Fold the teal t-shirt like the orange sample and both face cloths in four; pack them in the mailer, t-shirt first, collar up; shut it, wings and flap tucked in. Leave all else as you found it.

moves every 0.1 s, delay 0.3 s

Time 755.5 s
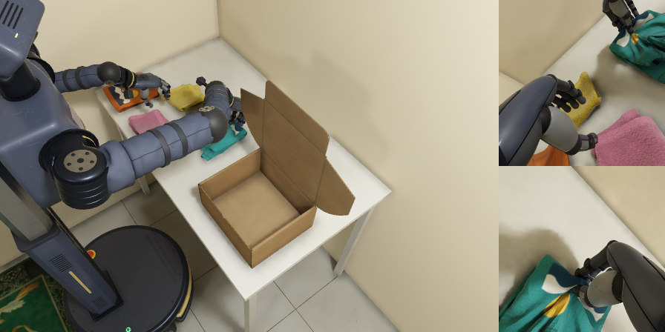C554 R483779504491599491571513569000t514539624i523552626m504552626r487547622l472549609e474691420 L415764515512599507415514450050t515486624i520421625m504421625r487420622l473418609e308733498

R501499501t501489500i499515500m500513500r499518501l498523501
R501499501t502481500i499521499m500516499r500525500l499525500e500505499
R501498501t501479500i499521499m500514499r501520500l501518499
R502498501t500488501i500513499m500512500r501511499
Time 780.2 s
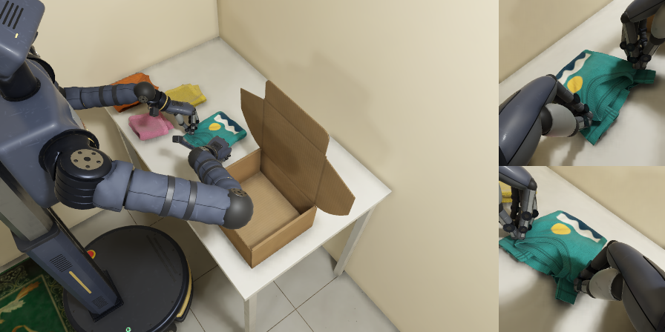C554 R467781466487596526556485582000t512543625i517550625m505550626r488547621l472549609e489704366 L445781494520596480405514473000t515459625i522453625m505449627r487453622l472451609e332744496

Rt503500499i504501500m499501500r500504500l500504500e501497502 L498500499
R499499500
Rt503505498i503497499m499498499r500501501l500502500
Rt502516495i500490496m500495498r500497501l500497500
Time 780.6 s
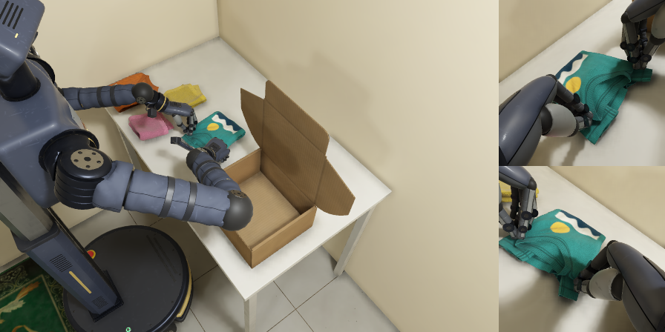C554 R465781464487596526556485582000t512543625i517550625m505550626r488547621l472549609e489704366 L443781493520596480405514473000t515459625i522453625m505449627r487453622l472451609e330743496

R500500500t503523492i499486495m501494497
Rt502511497i499493498m501499499r500500499l500498500
Rt501500499i499500500m500501500r500503499l500503500
Rt501497499i499502500
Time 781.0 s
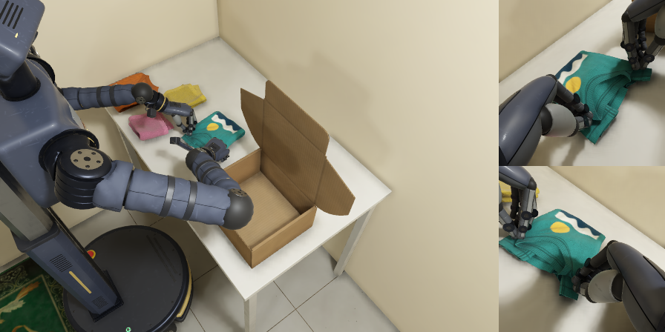C554 R465781464487596526556485582000t514543625i521551625m503550625r487549622l472552609e490704366 L443781493520596480405514473000t515459625i522453625m505449627r487453622l472451609e330743496

Rt501498499
Rt501502499i500501500
Rt501504499i500501500
Rm500499499
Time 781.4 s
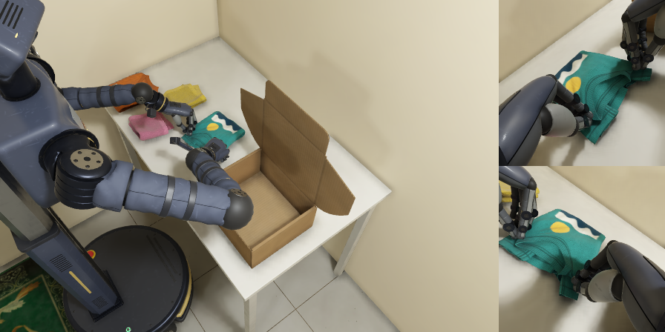C554 R465781464487596526556485582000t513542625i521550626m504551626r487550621l472552609e489704366 L443781493520596480405514473000t515459625i522453625m505449627r487453622l472451609e330743496

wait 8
Ri501503501
Rt501503499
hold
Rt501503499i500501500
Rt501503499
hold
Rt501504499
hold
hold
hold
hold
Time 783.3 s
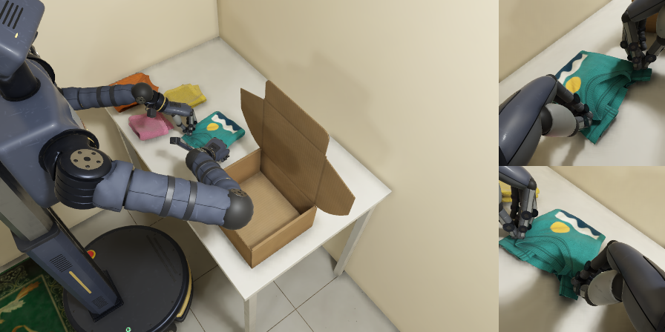C554 R465781464487596526556485582000t513541624i522549625m504550625r487551621l472553609e489704366 L443781493520596480405514473000t515459625i522453625m505449627r487453622l472451609e330743496

Rt501503499
hold
hold
Rt501504499
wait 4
Rt501503499
hold
hold
hold
Rt501504499
hold
hold
R500493500 L500494500500502500500m500510495
R500485500 L500488501500504500500t501489496i499500500m499499499r499490503l497492502
R500480500499500500500 L501486501501505500500t500520503i501475505m499472503r497466505l494472503
R500479499t501503499 L501488500501505501500t500547500i502451502m500455501r497448501l499455497
R500476498499500500500 L502490501501506501500t500553498i499451499m501455498r499454497l501458493
R500472496499500500500e506479498 L502492501501507501500i497468496r503473495l505473491
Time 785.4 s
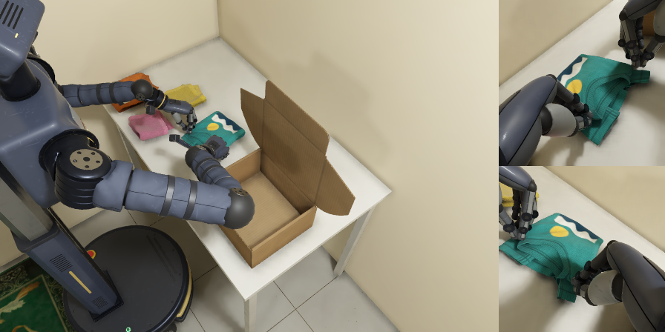C554 R465777464487596526556486582000t513541624i522549625m504550625r487551621l472553609e490702365 L443778493519596479404514477000t515458625i522450626m503448627r487448624l470446611e330742498

R500470494498500499500t501504499e507475497 L503493501501507501500i497485496m501485496r503489497l503487494
R501469492498500499500e506475494 L503493501502507502500
R501469490498500500500 L503493500502507502500
R502470489498500500500 L504494500501508501500
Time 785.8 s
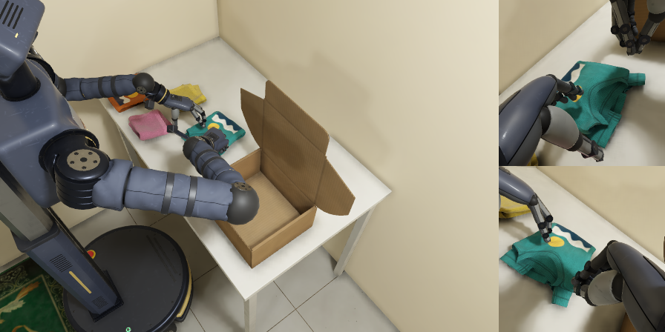C554 R465766463487596524556487582000t513541624i522548625m504550625r487551621l472553609e493695364 L444774493516597479402513486095t515509624i522399626m504400626r486397623l471400605e332740503

R504474488498500499500t501503499 L504495499501508501500
R506478486498500499500 L504495500502508502500
R508482484498500500500 L505496500502509502500
R512486482498500500500e498482480 L505497499502509502500
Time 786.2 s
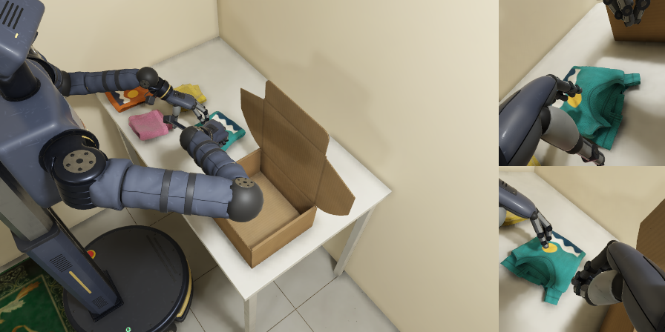C554 R466753458488597522556488582000t513541624i522549625m504550625r487551621l472553609e495684361 L445772493511597480401511498096t515512623i521397625m504394625r487395622l472397603e336737508

R517488478497500500500t501504499e496482475 L506498499502509501500
R521488475e494482468 L506499499502509501500
R524490472498500501500 L506499499502509501500
R526491469498500501500 L506500498502510500500
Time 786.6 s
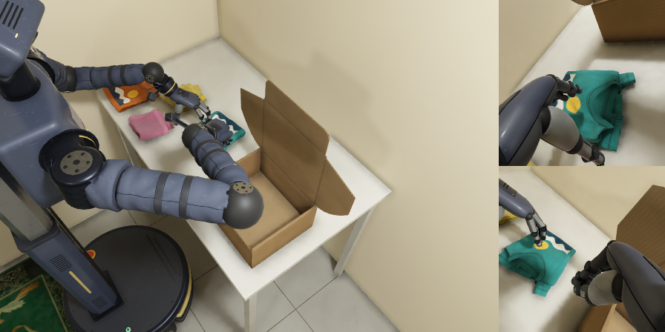C554 R470746452489597519556490582000t513541624i522548625m504550625r487551621l472553609e494677353 L447770493506598482401508510096t515512623i521397625m504394625r487395622l472397603e341735511

R527492468498500500500t501503499 L507500498503510500500
R527494469498500500500 L508500498503509500500
R527496470498500500500e484491470 L508499498503509500500
R525498471498500500500t501504499 L508499497503509499500e513497502
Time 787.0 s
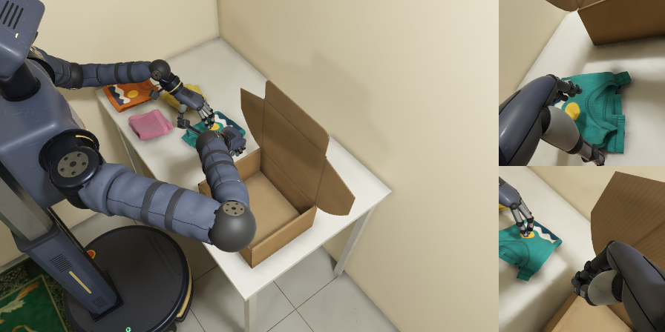C554 R480742440488598516556493583000t513541624i522549625m504550625r487551621l472553609e490670337 L449770493503599484403507524096t515512623i521397625m504394625r487395622l472397603e346733514

R523499472e483505472 L508500497503509499500
R522500472500500500500 L509500497503509500500
R522501472501500500500 L508501497503508500500
R522500474502500500500t501503499 L508499497503508499500
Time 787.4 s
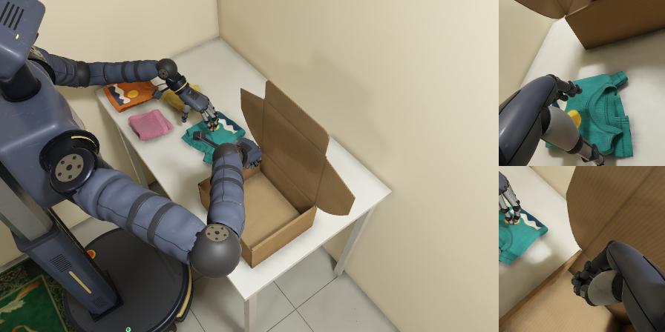C554 R491740427488598514556495583000t513541624i522548625m504550625r487551621l472553609e484667324 L453770492501599489408505538096t515512623i521397625m504394625r487395622l472397603e352733515

R520501475 L506500497502508500500
R519501476501500500500 L507500498502508500500
R519502476 L507502498502508500500
R519502477501500500500t501504499 L506503498502507500500
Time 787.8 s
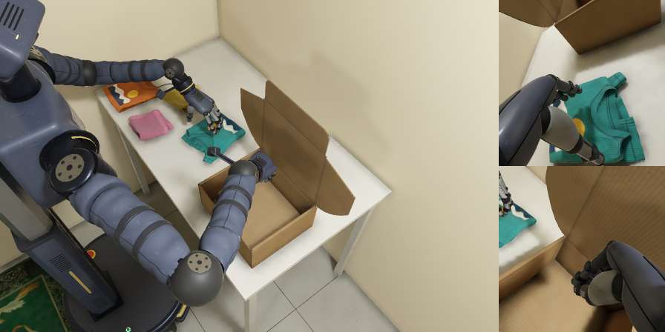C554 R502740414488598516556494582000t513541624i522549625m504550625r487551621l472553609e476670313 L457770490500600494414504551096t515512623i521397625m504394625r487395622l472397603e358732515

R518502478 L505504498502507500500
R516503480501500499500 L505504498502507499500
R514504481 L505505498502506499500
R513503483501500500500t501503499 L505505499502505500500
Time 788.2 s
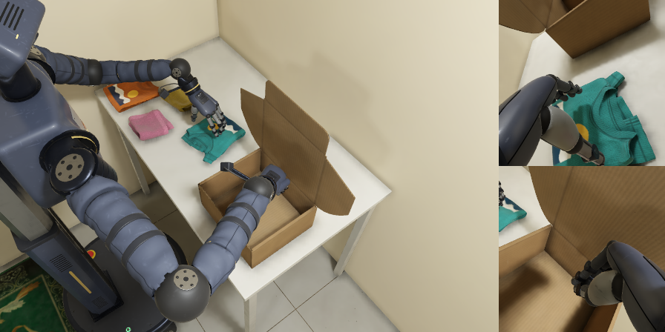C554 R510740403487598517556493582000t513541624i522549625m504550625r487551621l472553609e470672307 L459771490499600497421502561096t515512623i521397625m504394625r487395622l472397603e363731515

R513503484 L505504499502505500500
R511503487 L504504498501504500500
R506502492
Rt501504499 L500501500500501500500
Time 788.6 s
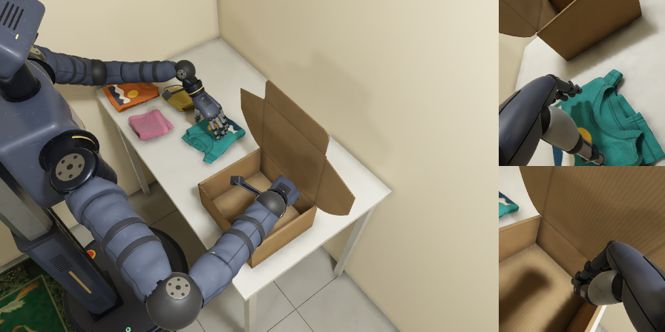C554 R516742396488598519556491582000t513541624i522549625m504550625r487551621l472553609e467674304 L461773489500600499426500567096t515512623i521397625m504394625r487395622l472397603e367730514

hold
hold
hold
hold
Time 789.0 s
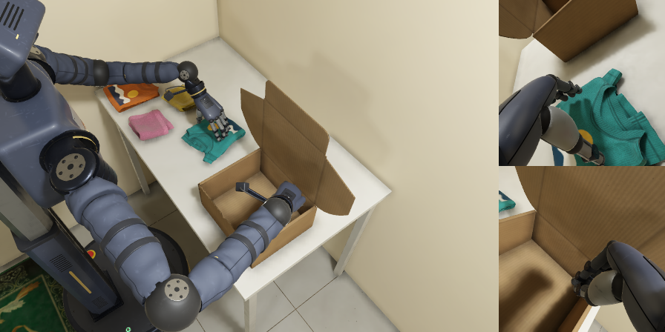C554 R519743393488597519556491582000t513541624i522549625m504550625r487551621l472553609e466674303 L462774489500600500429500570096t515512623i521397625m504394625r487395622l472397603e369730514

hold
Rt501503499
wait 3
Rt501504499
hold
L502503502
L504507503500501500500
L505510503
Rt501503499 L504511503500501500500
